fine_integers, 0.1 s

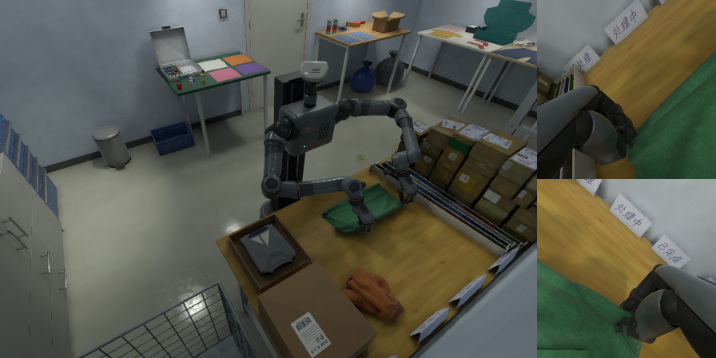R 608 -79 74, 0 1 -100, 100 8 0, 0, tips 15 36 125, 24 51 125, 6 53 126, -13 48 121. L 579 243 46, 0 1 -100, -100 1 0, 0, tips 17 -46 120, 24 -54 123, 6 -56 124, -13 -52 121. Base. Camera 1049 -859 1103, -63 38 -68, 52 85 0
60773,-7863,7439,-21227,-23101,-111,0,1532,3618,12456,2379,5083,12501,560,5259,12552,-1263,4784,12122,57889,24306,4598,-22070,22242,30,0,1749,-4624,11979,2416,-5412,12331,560,-5649,12428,-1299,-5177,12114,0,0,0

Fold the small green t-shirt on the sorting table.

60668,-7781,7949,-21215,-23099,-88,55,2033,6936,11003,2188,3278,11732,560,4176,11998,-1264,4794,12118,57902,24309,4874,-22074,22246,26,0,1970,-6249,11161,2321,-4308,11830,560,-4773,12029,-1307,-5169,12115,-1,0,2
